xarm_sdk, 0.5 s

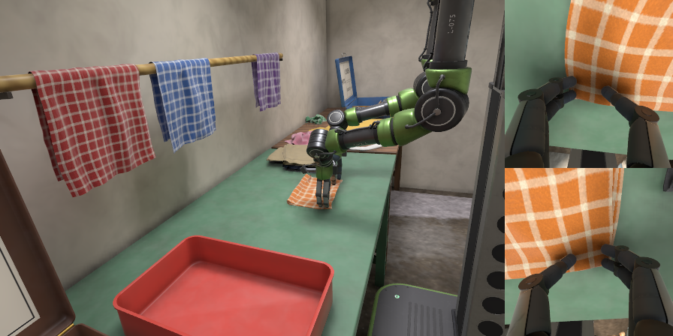R 411 -109 22, 0 -3 -100, 6 -100 3, 36, tips 0 -27 146, 12 26 147, -12 26 147. L 399 94 21, 0 3 -100, 7 -100 -3, 36, tips 0 27 146, 12 -26 147, -12 -26 147. Base. Camera 127 1087 521, 46 -82 -33, -89 -46 -10
right.set_servo_cartesian([411.1, -108.6, 21.6, 178.3, -0.1, 3.6])
right.set_gripper_position(244)
right.move_thumb(0.0, -27.4, 145.5)
right.move_index(11.5, 26.0, 146.5)
right.move_middle(-11.5, 25.7, 146.6)
left.set_servo_cartesian([399.0, 94.3, 20.8, -178.5, 0.0, 3.7])
left.set_gripper_position(244)
left.move_thumb(0.0, 27.3, 145.5)
left.move_index(11.5, -26.1, 146.8)
left.move_middle(-11.5, -25.9, 146.7)
base.move(0.0, 0.0, 0.0)

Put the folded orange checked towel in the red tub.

right.set_servo_cartesian([411.8, -107.6, 18.7, 178.3, -0.1, 3.6])
right.set_gripper_position(181)
right.move_thumb(0.0, -22.4, 145.5)
right.move_index(11.5, 21.0, 146.5)
right.move_middle(-11.5, 20.5, 146.5)
left.set_servo_cartesian([398.4, 93.7, 17.4, -178.6, 0.0, 3.7])
left.set_gripper_position(181)
left.move_thumb(0.0, 22.4, 145.4)
left.move_index(11.5, -21.0, 146.7)
left.move_middle(-11.5, -20.8, 146.7)
